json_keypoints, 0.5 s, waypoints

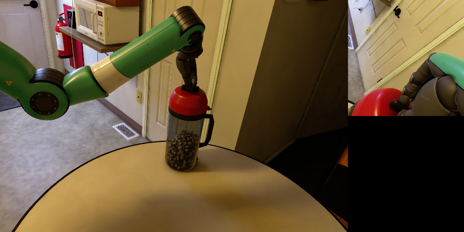R 773 -234 1092, 26 -9 -96, 74 66 14, 10, tips 21 42 153, 30 72 155, 6 72 154. Camera 147 -730 1423, 65 57 -50, 70 -71 9
{"arm": {"points": [742.2, -223.5, 1207.0, 762.3, -244.0, 1089.6, 784.2, -224.4, 1093.7], "thumb": [20.9, 42.0, 153.2], "index": [29.7, 72.2, 154.8], "middle": [5.6, 71.9, 154.3]}}

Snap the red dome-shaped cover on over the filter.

{"arm": {"points": [731.6, -219.3, 1239.7, 744.2, -249.7, 1121.0, 785.4, -212.8, 1129.0], "thumb": [20.9, 27.8, 153.2], "index": [29.7, 87.3, 154.7], "middle": [5.7, 87.5, 154.3]}}
